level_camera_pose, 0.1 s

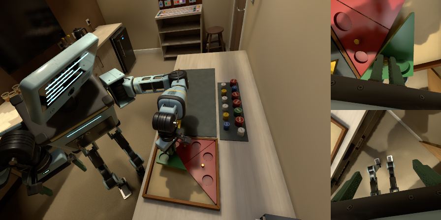R -431 494 213, 0 100 0, -78 0 -63, 110. L -83 648 379, -1 100 1, -66 1 -75, 13. Base. Camera 767, -12 70 70, 98 17 0
R392623303500600500422500437110 L479662345499600501434501425013 B500500500

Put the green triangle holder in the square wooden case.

L473662334499600501439501421000
